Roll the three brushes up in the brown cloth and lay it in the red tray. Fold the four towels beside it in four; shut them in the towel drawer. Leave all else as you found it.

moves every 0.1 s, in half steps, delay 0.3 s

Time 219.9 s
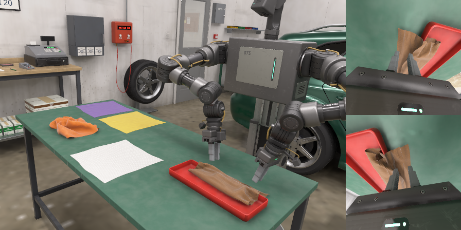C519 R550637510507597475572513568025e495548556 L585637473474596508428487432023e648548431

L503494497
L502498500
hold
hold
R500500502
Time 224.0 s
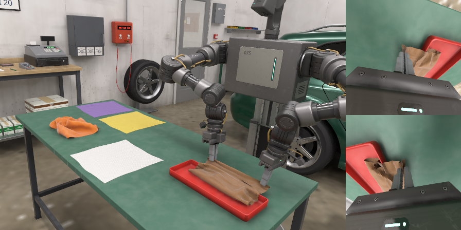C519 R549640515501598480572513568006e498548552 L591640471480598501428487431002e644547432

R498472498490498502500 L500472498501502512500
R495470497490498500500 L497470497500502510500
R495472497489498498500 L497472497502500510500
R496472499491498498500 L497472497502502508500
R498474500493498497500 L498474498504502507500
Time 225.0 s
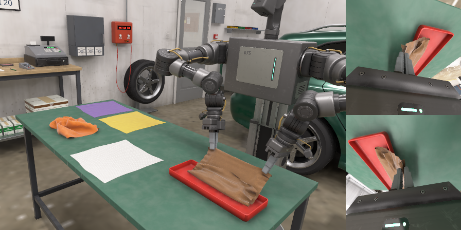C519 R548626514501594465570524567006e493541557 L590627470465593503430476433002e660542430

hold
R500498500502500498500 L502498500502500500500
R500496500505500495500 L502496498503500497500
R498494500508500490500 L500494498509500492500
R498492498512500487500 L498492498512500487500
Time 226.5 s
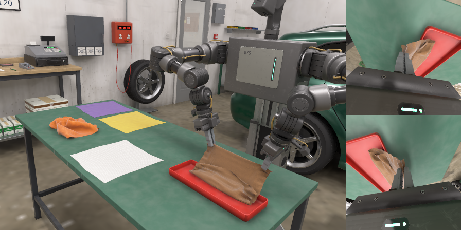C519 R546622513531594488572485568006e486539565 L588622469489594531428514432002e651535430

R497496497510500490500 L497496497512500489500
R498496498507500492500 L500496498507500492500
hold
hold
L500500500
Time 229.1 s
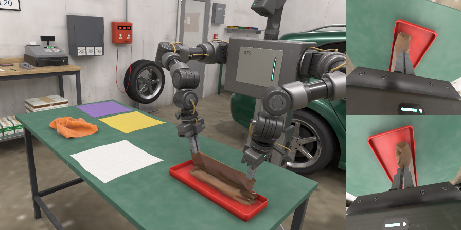C519 R527622495526596494572485568006e494534555 L569622451496596526428515432002e629531433

R480532482503498503500 L482530481496500499500
R480532482 L482530481495500497500
R482532483501500504500 L482532483
R483532485501500504500 L482532483
R482532483503500503500 L482532483498500498500
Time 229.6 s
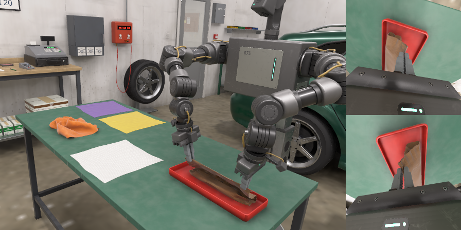C519 R522630489523597497572485568006e501539548 L563630445497597523428514432002e620536436

R482530483503500503500 L484532483497500497500
R484528485503500503500 L484530483
R487522488 L487522488496500499500
R490514492 L492512493496502499500
R497506497500500502500 L497504497
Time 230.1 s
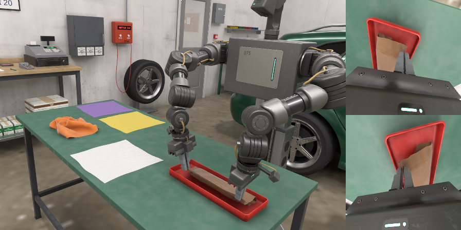C519 R518637486521598498572486568006e507543544 L560637442499598522428514432002e614540440

hold
L500500500
hold
hold
R498500500500500500512 L500500500500500500516
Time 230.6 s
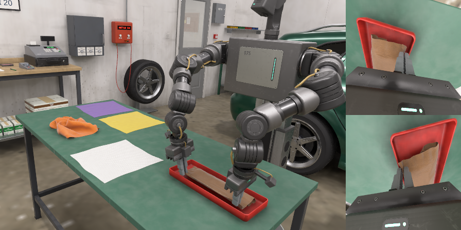C519 R516641484520598499572486568006e512546541 L558641440500598520428514432002e610542442

hold
L500500498
R500500498 L498500498
R495500495498500502500 L495500497498500502500
R490500490495500505500 L490498492495500505500
R480498482488500513500 L482498481488498511500
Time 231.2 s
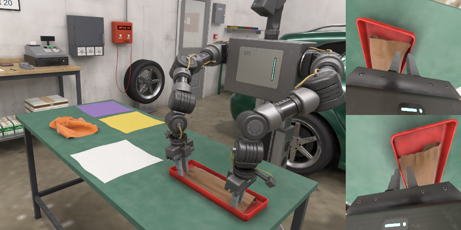C519 R516641484520598499572486568018e512546541 L558641439500598520428514432018e610542442

R475496477483500518508 L474496475483498516509
R482482483485500516500 L480482484485500516500
R494468499490500510517 L495468497490500512522
R509460512493500506500 L510462510493500508500e537466482
R518466525497500503511 L523466520497500503511
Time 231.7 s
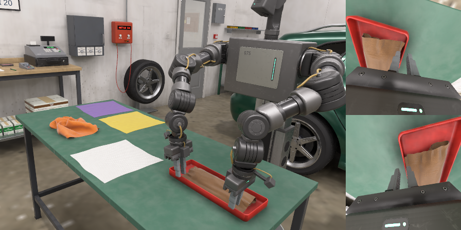C519 R512640480511599492573498569026e508544543 L554640436492599512428503431019e613542440

R528476533 L531474528
R530486536500500500511e474480520 L534486534500500500510
R532492536 L536494533
R535496538500500500505 L536496535500500500505
R535500538502500498500 L538500535502500500500
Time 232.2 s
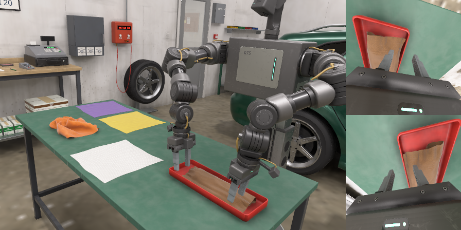C519 R515633484507599487573503569050e501539548 L557633439488599508428497431051e620536437

R533504540503500497504 L539504537503500497505
R533508538503500497500 L536510535
R530512534503500497500 L531512532503500497500
R522512528 L524510524503500497500
R516508519502500498500 L516506517
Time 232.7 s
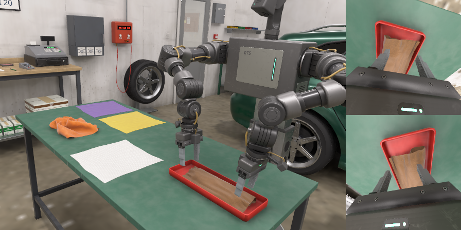C519 R523632493508599488573503569070e497537552 L566633447488599508428497431071e628536434

L508504509
R503502503502500498503
hold
R500500500500500500500
hold
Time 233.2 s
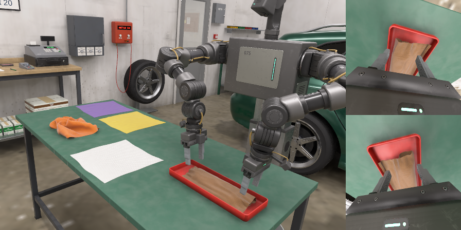C519 R528634499509599490573500569070e495539554 L571635452490599510428500431071e631538433

hold
hold
R500504502500500502497 L502504500
R503510503502500502489 L504510501500500498491
R506522507505500503500 L506520501497500497500
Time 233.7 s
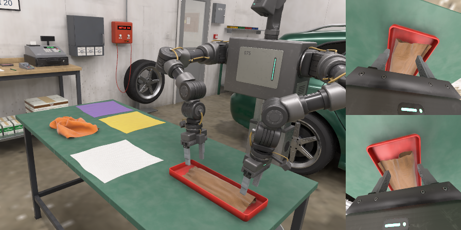C519 R528635499510599490573500569073e495539554 L571635452490599510428500431071e631538433

R506530509505500505496 L507530503495500497487
R504540509505500505500 L506540501495500497500
R503542505505500505500 L504544501495500497500e481518506
R502542502e517524486 L502542502497500495500e477518509
R500538500 L500536500497500497500
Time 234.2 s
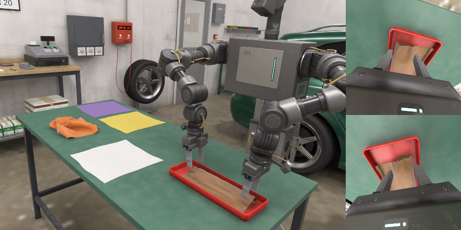C519 R529639500507599493573500569058e497541553 L572639453492599508428500431057e630540433

R498528500500500502500 L500526500497500497500
R500520502 L500520502
hold
hold
R500500500
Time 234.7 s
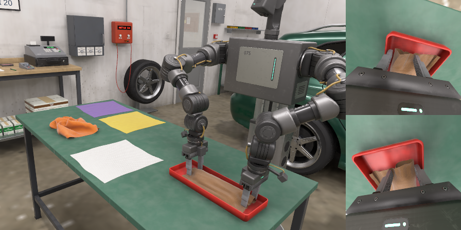C519 R529648500505600495573500569058e500547550 L573648453495600506428500431057e626545435

R500500500500500500490 L500502500500500500491
hold
R500500500
hold
hold
hold
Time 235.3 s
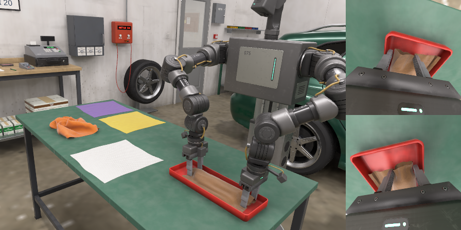C519 R529649500505600495573500569048e500548550 L573649453495600505428500431049e625546435

R500500500500500500490 L500500502500500500490
R500500498500500500490 L502500502500500500490
hold
hold
hold
R500500500500500500490 L500500500500500500490
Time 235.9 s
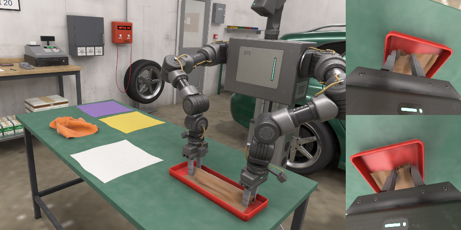C519 R529649500505600495573500569038e501548550 L573649453495600505428500431038e625546435

R500500500500500500490 L500500500500500500490
R500500500500500500490 L500500500500500500490
L500500500500500500490
L500500500500500500503
hold
hold
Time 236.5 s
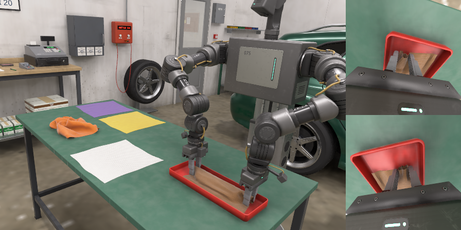C519 R529649500505600495573500569028e501548550 L573649453495600505428500431022e625546435

hold
R500500500500500500490 L500500502500500500490
R500500500500500500490
R498500500500500500503
hold
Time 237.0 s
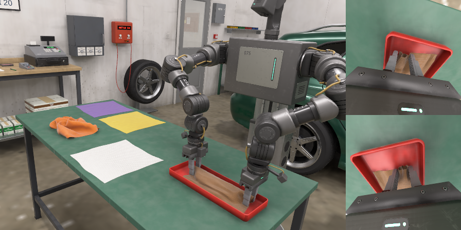C519 R529649500505600495573500569021e501548550 L573649453495600505428500431031e626546435

hold
hold
R500500500500500500490 L502500500500500500490
L502500500500500500490
hold
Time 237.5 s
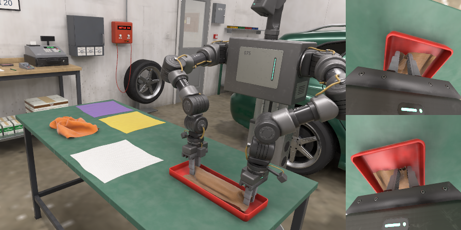C519 R528649500505600495573500569021e501548550 L573649453495600505427500431021e626546435

hold
hold
hold
R500500500500500500494 L500500500500500498494
R500500500500500500494 L500500502500500500494
L500500502500500500494
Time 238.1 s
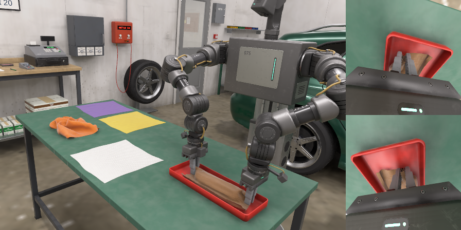C519 R528649500505600495573500569012e501548550 L573649453495600505427500431011e626546435

hold
hold
hold
hold
hold
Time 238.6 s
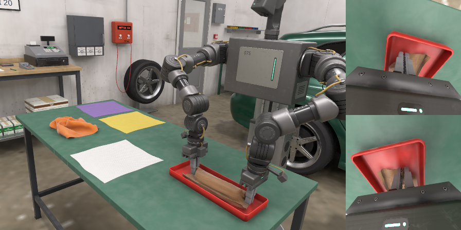C519 R528649500505600494573500569007e501548550 L573649453495600505428500431003e626546435

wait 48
R500498500 L500498498
R500492500500500498500 L500494498502500500500
R498484500 L500486498502500502500
R498478502497500497500 L500478500503500503500
R500472502495500497500 L500472502503500505500
R500470502495500495500 L502470502505500505500
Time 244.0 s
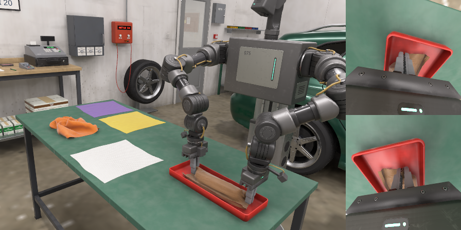C519 R528648500505600494573500569007e500548550 L573648453495600506428500431003e626545435

R500470500495500495500 L502472502505500505500
R500472502495500495500 L502472500505500505500
R500472502495500495500 L500472502505500505500
R502472502495500495500 L500470502505500505500
R502472502495500495500 L503472503505500503500
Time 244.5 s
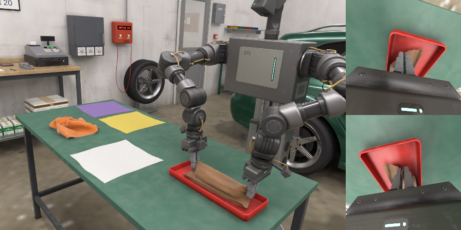C519 R528641500509599490573500569006e495544554 L573641453490599509428500431003e631542433

R503472503 L505472503505500503500
R505472505497500497500 L505472503505500503500
R506472507497500497500e490480508 L505472505
R506474507497500497500e490478510 L505474505502500502500e514482497
R508474507 L506476507502500502500e512482497
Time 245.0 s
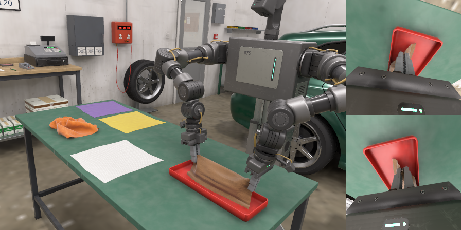C519 R529635501512598487573500569006e492541557 L574635454488598513428500431003e635539432

R506482507500500498500 L505480505e510486498
R503488503 L505488503502500502500e510492498
R500494502 L502494502
hold
hold
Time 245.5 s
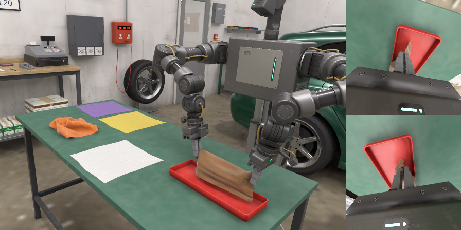C519 R530629502514598485573500569006e490536559 L575629455486598515428500431003e639535431

hold
hold
hold
hold
R500498500498500500500
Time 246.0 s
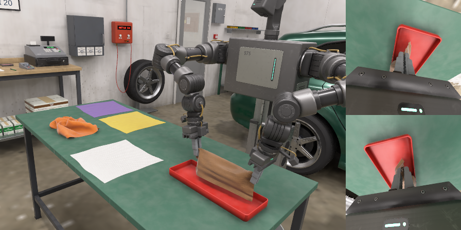C519 R530629502514598486573500569006e490536560 L575629455486598515428500431003e639535431

hold
hold
hold
R500500500
hold
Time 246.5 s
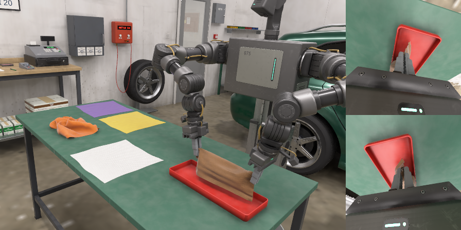C519 R530628502514598485573500569006e490536560 L575629455486598515428500431003e639535431

R502500502 L500498502
R503498503 L503496503
R506496507 L505496505
R508494510 L510496508
R515494513 L513494514
R520494518 L519494521
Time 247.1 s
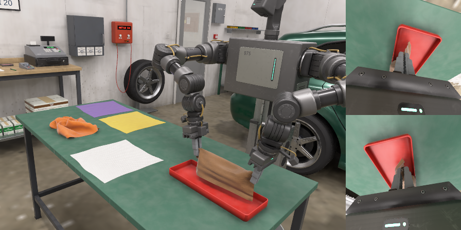C519 R531629502514598485573500569006e490536560 L575629455486598515428500431003e639535431

R523494522 L524494524
R526496525 L525496523
R526498525 L525496523
R524500524502500498500 L524500524
R524502524503500497500 L524502524502500498500
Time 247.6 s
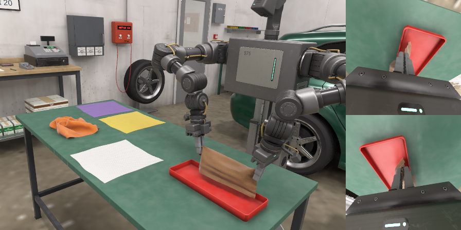C519 R535627506514598485573500569006e489536561 L580627459486598515428500431003e643534431

R524504524503500497500 L524506524503500497500
R524508524503500497500 L524508524503500495500
R523512522503500497500 L523514522503500495500
R520518518503500497500 L520518518503502495500
R515526513505500497500 L515526513503502495500
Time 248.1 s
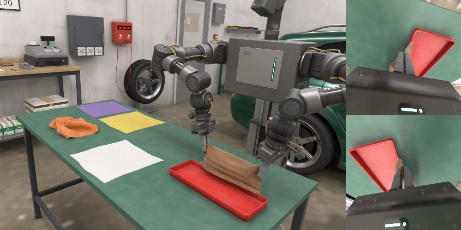C519 R541628512515598486573498569006e489538561 L585628465487598516428502431003e646535430

R508530509505500497500 L508528507501500496500
R503532503505500497500 L503532503501500494500e482510502
R498528498505498497500e509514492 L495528497503500493500
R488522490506500499500 L488520490503500493500
R480512484506500499500 L482512483501500496500
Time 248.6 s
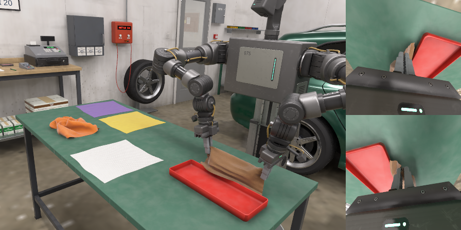C519 R544633515518598490573494568006e490543560 L589633468491598518428506431003e644539431

R479510480 L479508480501500496500
R479504478504500499500 L477504478501500496500
R477502478504500499500 L477502478501500496500
R475500479504500499500 L476500476
R475502479 L476500476502500498500
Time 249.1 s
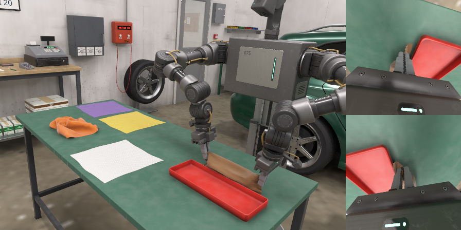C519 R542637513519598494572490568006e492544559 L586638465495598520428510432003e639540431

R476502476502500500500 L476500476501500496500
R476502476504500499500 L475502479
R476502476 L475502479
R475502479 L477504478498500498500
R477504478500500502500 L476504476
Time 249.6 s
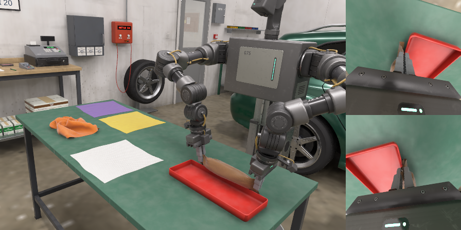C519 R536638507520598497572487568006e493543557 L581638460498598521428513432003e633540433

R477506478 L476506476498500498500
R477510478502500502500 L477510478498500498500
R477514478502500502500 L479514480
R479516480503500503500 L480516482498500498500
R482518481 L482518481498500498500
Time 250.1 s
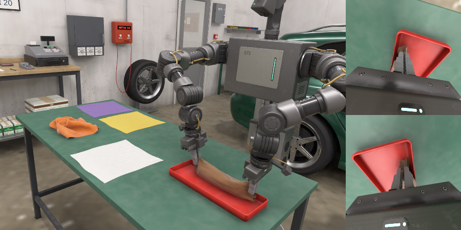C519 R530639501520598499572486568006e497544553 L574639454500598520428514432003e626540435

R482520483499498504500 L482520481496500499500
R480522484499498506500 L482522481494502501500
R482522483497500507500 L482520483493502504500
R484518485495500507500 L484518485493500504500
R487514488495500507500 L489514488493500504500
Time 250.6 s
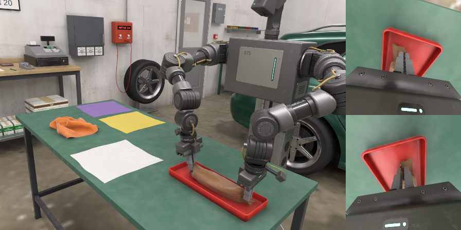C519 R525644497518598500572487568006e501546549 L569644449501598518428513432003e620543437

R490508492495500507500 L492508491495500505500
L495504495
R498502498 L498502498498500502500
hold
hold
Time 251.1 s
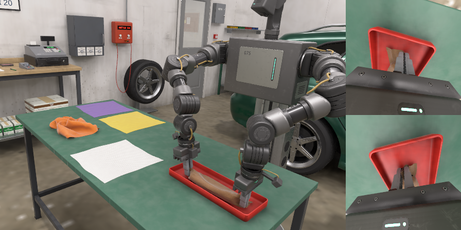C519 R522647494513599498572492569006e503548548 L566647446499599513427508432003e619545438

hold
R500500500500500500513 L500500498500498500515
hold
hold
hold
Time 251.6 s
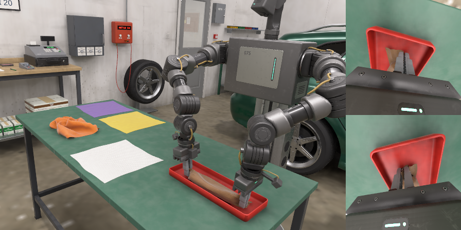C519 R521647494512599497572493569006e503548548 L566647446497599512427507432003e619545438

hold
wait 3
R500498502500500500518 L502498500500502500518
R499494504498500502500e495488503 L503494497498500500500
R497490505497500503519 L505490497497500503519
R497486505 L503486497
